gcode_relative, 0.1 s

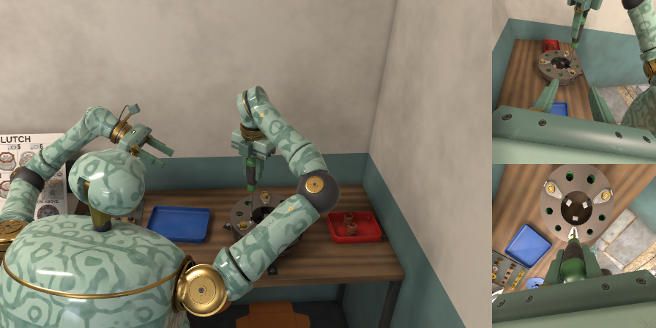R 506 -243 274, 2 -1 -100, -36 -93 0, 29. L 494 9 285, 0 -91 -42, -100 0 0, 52. Base. Camera -515 -482 991, 81 21 -55, 26 -97 2

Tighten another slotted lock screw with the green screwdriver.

T1 G91 G1 X0.6 Y-0.2 Z0.1 A0.0 B0.0 C11.2 S0.0
